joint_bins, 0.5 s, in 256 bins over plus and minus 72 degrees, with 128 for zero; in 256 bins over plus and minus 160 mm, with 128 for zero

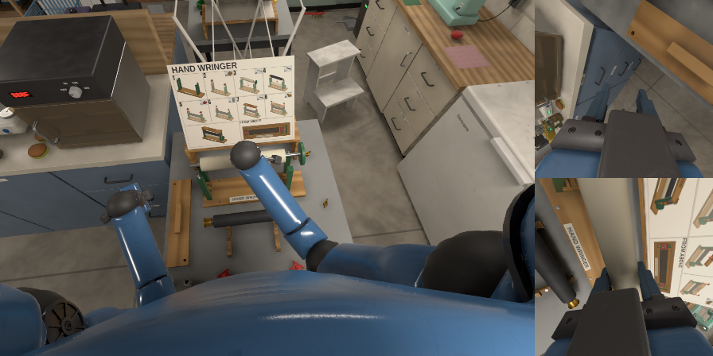R joints -32 12 101 -15 -87 -61, 544 7 235, 50 1 -86, 86 1 50, 47. L joints 22 -6 106 0 -66 -91, 489 384 153, 51 21 -83, -78 -29 -55, 49. Torso joints 823. Base. Head -7 62. Camera 95 -8 930, 47 -6 -88, -12 -99 0

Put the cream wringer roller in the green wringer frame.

128 127 125 128 132 130 102 128 128 128 128 128 128 134 128 128 128 128 128 128
